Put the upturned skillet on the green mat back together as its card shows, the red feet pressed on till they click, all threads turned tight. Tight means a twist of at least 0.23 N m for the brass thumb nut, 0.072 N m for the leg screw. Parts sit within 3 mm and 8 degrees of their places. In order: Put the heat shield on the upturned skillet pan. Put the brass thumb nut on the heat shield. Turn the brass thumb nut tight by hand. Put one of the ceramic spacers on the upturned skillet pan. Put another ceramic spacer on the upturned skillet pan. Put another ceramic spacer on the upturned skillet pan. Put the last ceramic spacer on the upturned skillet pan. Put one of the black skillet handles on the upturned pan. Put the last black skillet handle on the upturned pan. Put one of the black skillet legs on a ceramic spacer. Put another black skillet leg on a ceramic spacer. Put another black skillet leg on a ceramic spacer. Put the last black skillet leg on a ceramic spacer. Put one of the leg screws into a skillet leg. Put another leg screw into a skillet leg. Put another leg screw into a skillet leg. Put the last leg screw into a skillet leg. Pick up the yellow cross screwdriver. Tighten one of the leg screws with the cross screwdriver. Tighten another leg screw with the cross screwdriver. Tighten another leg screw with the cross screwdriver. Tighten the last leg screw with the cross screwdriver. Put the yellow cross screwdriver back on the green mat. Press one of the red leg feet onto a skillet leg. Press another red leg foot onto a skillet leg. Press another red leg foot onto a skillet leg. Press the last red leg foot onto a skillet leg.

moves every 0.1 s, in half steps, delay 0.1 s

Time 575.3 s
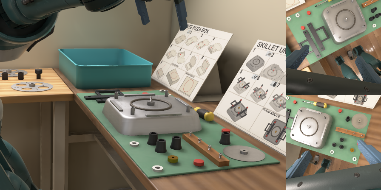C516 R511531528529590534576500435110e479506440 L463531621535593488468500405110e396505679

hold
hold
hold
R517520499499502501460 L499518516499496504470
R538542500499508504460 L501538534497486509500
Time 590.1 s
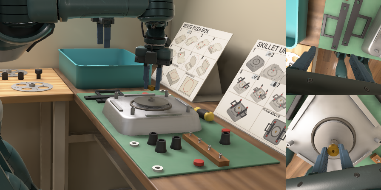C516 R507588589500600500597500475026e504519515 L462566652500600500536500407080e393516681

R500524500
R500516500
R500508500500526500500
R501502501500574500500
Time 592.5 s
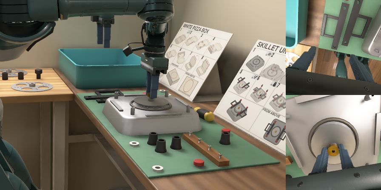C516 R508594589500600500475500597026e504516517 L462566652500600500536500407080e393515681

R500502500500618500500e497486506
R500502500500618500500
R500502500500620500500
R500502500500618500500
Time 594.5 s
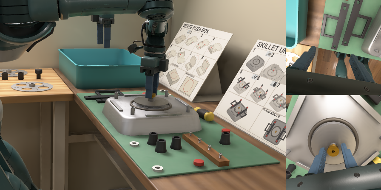C516 R508594589500600500526500597036e504516517 L462566652500600500536500407080e393516681

R500500500500384500500
R500500500500384500500e500502500
R500500500500384500500
R500500500500382500500
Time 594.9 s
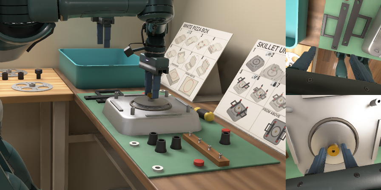C516 R508594589500600500443500582036e504517517 L462566652500600500536500407080e393516681

R500500500500382500500
R501500499500382500500
R500500500500384500500
R500500500500382500500
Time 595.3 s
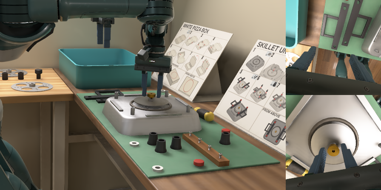C516 R508594589501600499400501509036e504519517 L462566652500600500536500407080e393515681

R500500500500382500500
R500502500499384501500e500502500
R500502500499384501500
R500500500500382500500
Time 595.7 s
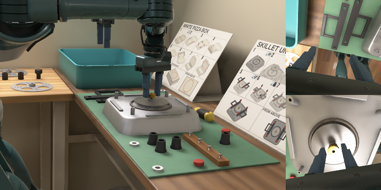C516 R508594589501600499429500430036e504520516 L462566652500600500536500407080e393515681

R500500500500382500500
R500500500500382500500
R500500500500384500500
R500500500500382500500
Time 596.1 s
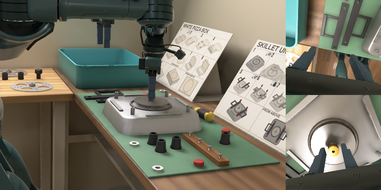C516 R508594589502600500508500400036e504521516 L462566652500600500536500407080e393515681

R500500500499390501464
R500500500499432501500
R499500501500476500500
hold
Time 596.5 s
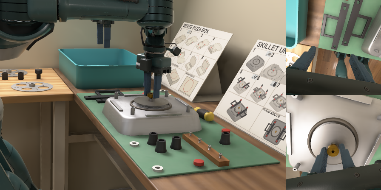C516 R508594589501600500573500431027e504522515 L462566652500600500536500407080e393515681

R500500500500508500500
R500500500500550500500
R500500500500592500500e500492503
R500500500500612500500
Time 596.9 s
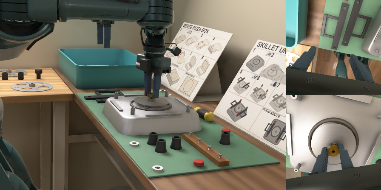C516 R508594589501600500563500422026e504522515 L462566652500600500536500407080e393515681

R500500500500616500500
R500500500500618500500
R500500500500618500500
R500500500500618500500e499492504 Le500502500
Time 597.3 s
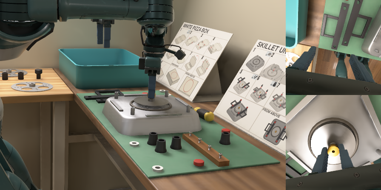C516 R508594589501600500483500401026e504520516 L462566652500600500536500407080e393515681

R500500500500616500500
R500500500500618500500
R500500500500618500500
R500500500500616500500
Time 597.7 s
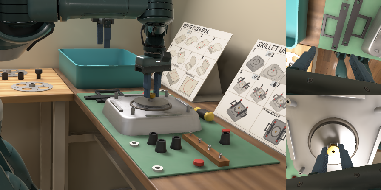C516 R508594589500600500413500450026e504519516 L462566652500600500536500407080e393515681

R500500500500618500500
R500500500500618500500
R501500501500618500500e499488501
R501500501500618500500
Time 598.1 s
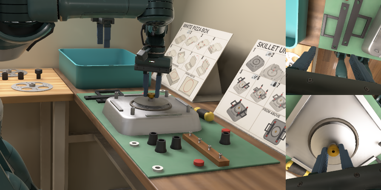C516 R507594589500600500406500533026e504519516 L462566652500600500536500407080e393515681

R501500501500618500500
R501500501500618500500
R501500501500618500500
R501500501500618500500
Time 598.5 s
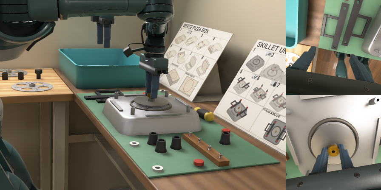C516 R507594589500600500465500594026e504517517 L462566652500600500536500407080e393515681

R501500501500618500500e497484503
R503500500500618500500
R503500500500618500500
R503500500500616500500
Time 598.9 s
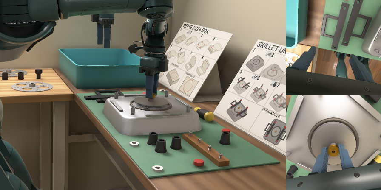C516 R507594589500600501550499587026e503514518 L462566652500600500536500407080e393516681

R500500500500610500500
R500500500500570500500
hold
R500500500500504500500
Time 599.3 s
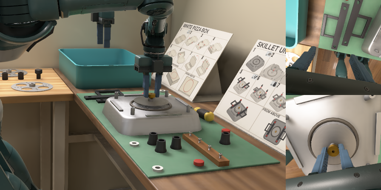C516 R508594589501600501595499532026e503513518 L462566652500600500536500407080e393515681

hold
R501500499500500500510
hold
R500500500
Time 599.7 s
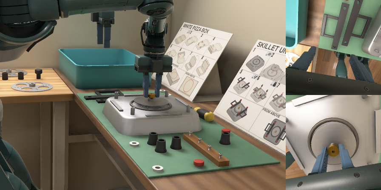C516 R508594589501600501595499530031e503513518 L462566652500600500536500407080e393515681

hold
R500500500500492500500
R500500500500452500500
R500500500500408500500
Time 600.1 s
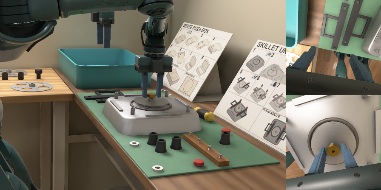C516 R508594589501600501595499532036e503513518 L462566652500600500536500407080e393515681

R500500500500386500500
R500500500500384500500
R500500500500384500500
R500502500500382500500
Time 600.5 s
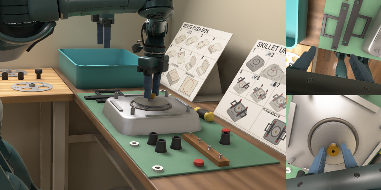C516 R508594589500600501547499588036e504515517 L462566652500600500536500407080e393515681

R500500500500382500500
R501500499500382500500
R501500499500382500500
R500500500500384500500e500502500
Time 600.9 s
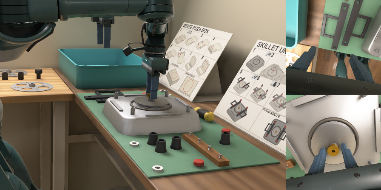C516 R508594589500600500462500592036e504518517 L462566652500600500536500407080e393515681

R500500500500384500500
R500500500500382500500
R500500500500384500500
R500500500500382500500
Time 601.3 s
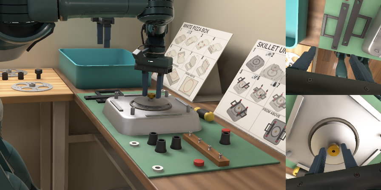C516 R508594589500600499405500531036e504519517 L462566652500600500536500407080e393515681

R499500501500382500500
R500500500500384500500
R500500500500382500500
R500500500499382501500e500500500
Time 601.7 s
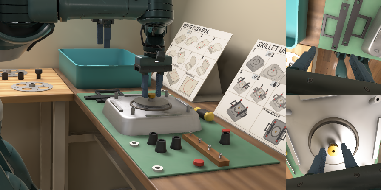C516 R508594589501600500416501446036e504520516 L462566652500600500536500407080e393515681

R500500500499382501500
R500500500500384500500
R500502500500382500500
R500500500500384500500
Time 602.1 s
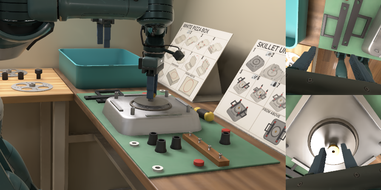C516 R508594589501600500487500401036e504520516 L462566652500600500536500407080e393515681

R500500500500384500500
R500500500500392500464
R500500500500430500500
hold
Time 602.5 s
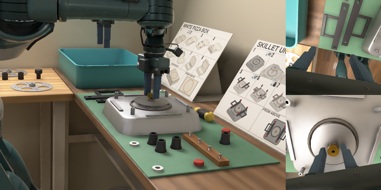C516 R508594589501600501566499425031e504521515 L462566652500600500536500407080e393515681

R500500500500496500500
R500500500500508500500
R500500500500548500500
R500500500500592500500e500492506
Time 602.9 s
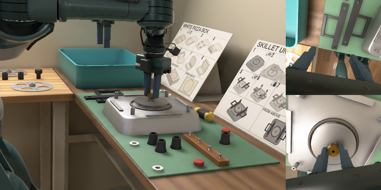C516 R508594589501600501572500431026e504522515 L462566652500600500536500407080e393515681

R500500500500614500500
R500500500500618500500
R500500500500618500500
R500500500500616500500
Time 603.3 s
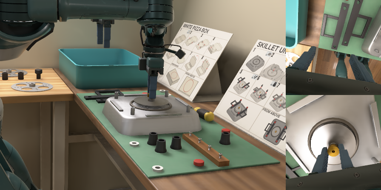C516 R508594589501600500504500400026e504521516 L462566652500600500536500407080e393515681

R500500500500618500500
R500500500500618500500e499492504 Le500502500
R500500500500616500500
R500500500500616500500
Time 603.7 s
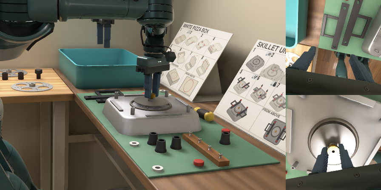C516 R508594589501600499426500432026e504520516 L462566652500600500536500407080e393515681

R500500500500618500500
R500500500500618500500
R501500501500616500500
R501500501500618500500e499488501
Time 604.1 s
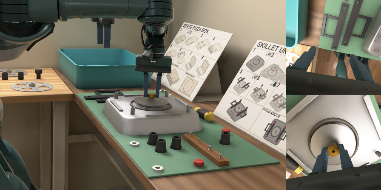C516 R508594589500600499401500513026e504519517 L462566652500600500536500407080e393515681

R501500501500618500500
R501500501500616500500
R501500501500618500500
R501500501499618499500
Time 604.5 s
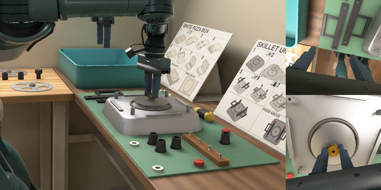C516 R507594589499600500446500584026e504517517 L462566652500600500536500407080e393515681

R501500501499618499500
R501500501500618500500
R501500501501618499500
R503500500499618499500e497484503
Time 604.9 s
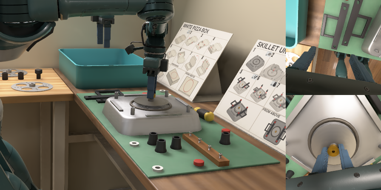C516 R507594589499600501529500596026e504516517 L462566652500600500536500407080e393515681

R501500501500618500500
R500500500500610500500
R500500500500570500500
R500500500500526500500
